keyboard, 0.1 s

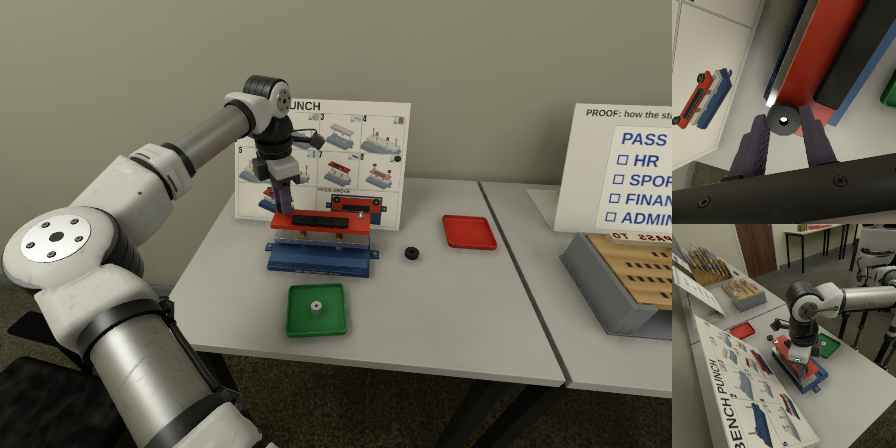R -115 401 548, 1 100 1, 51 0 -86, 30. Base. Head 5 40. Camera 515, 0 64 77, 100 0 0

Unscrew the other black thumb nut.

> a1 w1 q13 x8
